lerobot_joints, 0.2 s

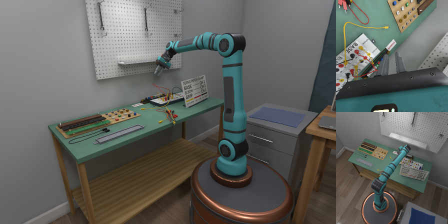R joints 10 3 94 33 71 5, 748 -4 1020, 30 47 -83, 29 78 55, 19. Base. Camera -418 1000 1252, 68 -65 -34, -70 -72 -2
{"j1.pos": 10.0, "j2.pos": 3.1, "j3.pos": 94.1, "j4.pos": 33.0, "j5.pos": 71.3, "j6.pos": 4.8, "grip.pos": 17, "forward.pos": 0.0, "left.pos": 0.0, "turn_left.pos": 0.0}

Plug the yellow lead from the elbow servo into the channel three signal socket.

{"j1.pos": 7.9, "j2.pos": 2.2, "j3.pos": 96.7, "j4.pos": 34.6, "j5.pos": 67.0, "j6.pos": -7.4, "grip.pos": 17, "forward.pos": 0.1, "left.pos": 0.0, "turn_left.pos": 0.0}
